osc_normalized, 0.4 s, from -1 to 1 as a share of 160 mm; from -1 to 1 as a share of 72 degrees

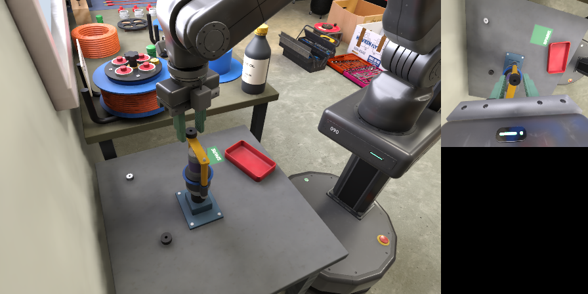R 590 -184 907, 0 0 -100, -100 -7 0, 37. Base. Camera 818 179 1265, -47 -55 -69, -78 62 4

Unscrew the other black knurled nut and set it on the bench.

[-0.001, -0.001, 0.000, 0.001, 0.004, -0.665, 0.33, 0.000, 0.000, 0.000]
